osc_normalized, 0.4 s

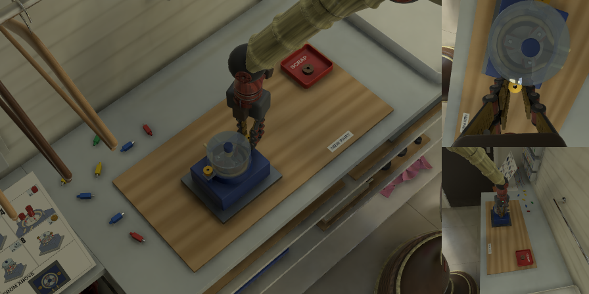R 605 292 140, 1 1 -100, 99 16 1, 20. Camera -20 1000 1563, 39 -38 -84, -76 -64 -7

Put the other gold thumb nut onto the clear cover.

[-0.002, 0.001, -0.008, -0.004, 0.009, -0.001, 0.09]
